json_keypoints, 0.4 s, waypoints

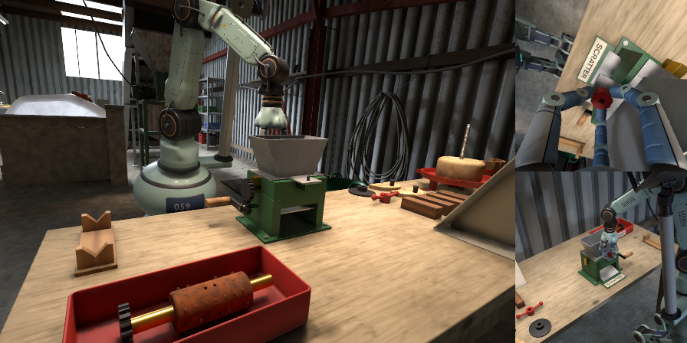R 321 178 178, 1 0 -100, 100 0 1, 27, tips 0 -20 146, 19 12 146, -20 11 146. Base. Camera 996 -246 314, -85 48 -22, 49 87 5
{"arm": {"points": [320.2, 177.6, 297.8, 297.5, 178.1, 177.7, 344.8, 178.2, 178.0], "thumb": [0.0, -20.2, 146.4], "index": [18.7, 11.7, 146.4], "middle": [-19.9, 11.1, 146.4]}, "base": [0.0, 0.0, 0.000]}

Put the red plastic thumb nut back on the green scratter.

{"arm": {"points": [312.4, 163.7, 296.2, 265.1, 164.2, 175.9, 361.3, 164.4, 176.5], "thumb": [0.0, -49.4, 146.1], "index": [47.6, 27.4, 144.7], "middle": [-43.6, 24.7, 146.2]}}
